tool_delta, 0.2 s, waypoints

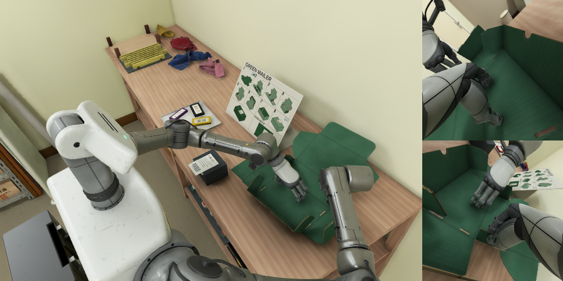R 329 943 661, 27 96 4, -49 10 86, 0, tips 18 45 133, 26 58 134, 7 60 134, -11 61 130. L 187 999 736, 15 98 10, -62 2 78, 80, tips 11 -4 133, 25 -103 134, 7 -96 135, -11 -97 131. Base. Camera 1016, -9 68 73, 99 13 0

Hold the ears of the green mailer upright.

R528498499500502500500t503529485i497486494m499493497r500497499 L503506518497500500485t500497501i499507501m500500500r500500500 B500500500
